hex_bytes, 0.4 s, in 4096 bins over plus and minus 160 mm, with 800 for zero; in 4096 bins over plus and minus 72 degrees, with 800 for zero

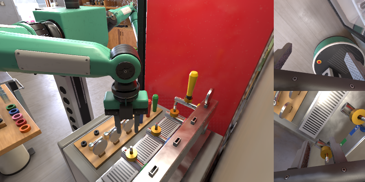R -30 341 318, -1 100 0, 100 1 5, 41. L 54 599 1248, 0 100 -1, 2 -1 -100, 110. Base. Camera 1431, 0 55 84, 100 1 0

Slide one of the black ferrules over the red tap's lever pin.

B247A991F80780330DAAF800800800800800800000800800800
